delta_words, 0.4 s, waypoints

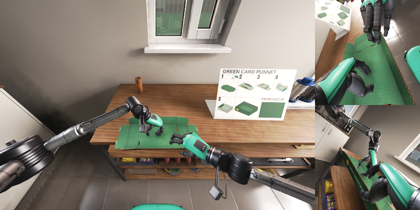R 88 453 225, -41 84 36, -63 -55 56, 44, tips 15 18 124, 23 77 126, 6 78 125, -10 40 65, -21 39 59. L -24 487 315, -18 98 -5, -94 -19 -29, 31, tips 15 -24 124, 24 -70 125, 6 -70 125, -10 -40 66, -22 -39 59. Base. Head 0 35. Camera 509, 0 67 75, 100 0 0

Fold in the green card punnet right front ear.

R right 28 down 6 near 4 tipaway 1 ccw 17 tipleft 1 open 7t500496500i500502500m500502500r500500500l500499501 L left 3 down 9 near 3 tipleft 1 open 1t500500500i501498501m500501500r500500500l501500500 B500500500
